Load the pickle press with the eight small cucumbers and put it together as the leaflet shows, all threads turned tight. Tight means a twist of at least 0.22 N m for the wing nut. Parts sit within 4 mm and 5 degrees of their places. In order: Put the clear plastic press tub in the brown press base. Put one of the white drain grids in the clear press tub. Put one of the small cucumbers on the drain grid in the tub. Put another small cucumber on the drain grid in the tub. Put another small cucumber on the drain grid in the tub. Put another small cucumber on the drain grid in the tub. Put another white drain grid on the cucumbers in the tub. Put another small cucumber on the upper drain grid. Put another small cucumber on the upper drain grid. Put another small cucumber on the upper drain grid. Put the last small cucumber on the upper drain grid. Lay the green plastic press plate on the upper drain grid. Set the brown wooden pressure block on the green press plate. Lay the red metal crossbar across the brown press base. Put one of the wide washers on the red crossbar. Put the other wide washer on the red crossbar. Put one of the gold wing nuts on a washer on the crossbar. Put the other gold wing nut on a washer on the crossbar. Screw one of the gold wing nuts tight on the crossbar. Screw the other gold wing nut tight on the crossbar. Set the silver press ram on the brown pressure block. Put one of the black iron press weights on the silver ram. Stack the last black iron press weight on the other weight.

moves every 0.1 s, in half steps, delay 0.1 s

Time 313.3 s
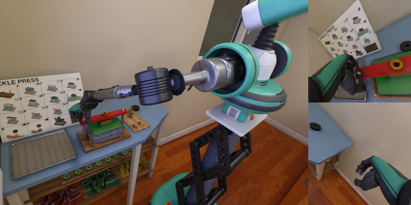C531 R585644548500600500423500564018t515530625i524563625m506563626r490540566l479539560e682558532 L435647419500600500581500442018t517476607i517432608m506455564r490458557l478459552e508555355

L506456504500498500500t500501500i500498500m500501503r500500502l500500502
L521446517500492500500m500501506l500500503
L538450532500486500500i500498500m500501507r500502506l500501503
L555470549500476500500m500500506l500501502
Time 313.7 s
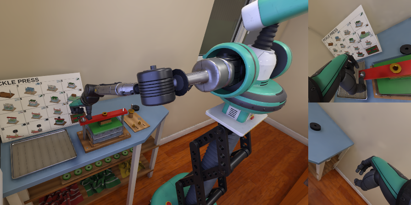C531 R585644548500600500423500564018t515530625i524563625m506563626r490540566l479539560e682558532 L436639420500600500583500444018t517476607i517430608m506456567r490458559l478459554e510553352

L568492562500470500500r500500503l500500502
L574500570500466500500t500500499m500500502r500500502l500500502
L576500570500466500500r500500502
L576500570500466500500m500500501l501500501
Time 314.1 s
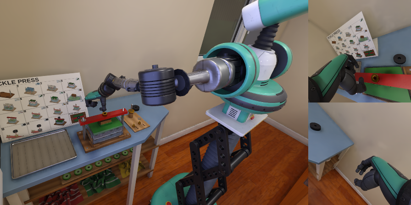C531 R585644548500600500423500564018t515530625i524563625m506563626r490540566l479539560e682558532 L452635434500600500594500465019t517477606i517430608m506456573r490459564l478460557e509554354

L578500570500468500500r500500502l501500501
L578502570500468500500
L578502570500468500500e470522574
L578500570500466500500l500501501e471520586
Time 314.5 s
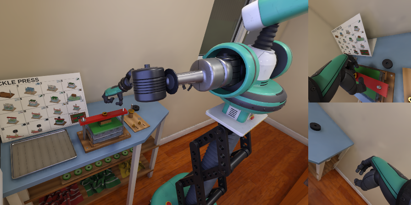C531 R585644548500600500423500564018t515530625i524563625m506563626r490540566l479539560e682558532 L467635447499600500599501485019t517477606i517430608m506456574r490459566l479460558e505557363

L578500570500466498500e475520596
L578502570500468498500
L576502570500468500500
L574508566500466500500
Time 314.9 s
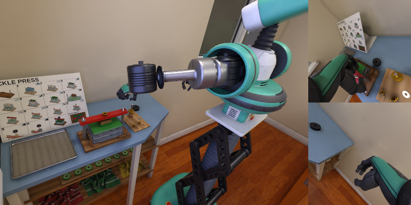C531 R585644548500600500423500564018t515530625i524563625m506563626r490540566l479539560e682558532 L486635464499600500599501513019t517477606i517430608m506456574r490459566l478461559e499564388

L572516562500466498500
L563530553498466498500
L551542545500470500500e523532583
L540558536500484500500e526534565
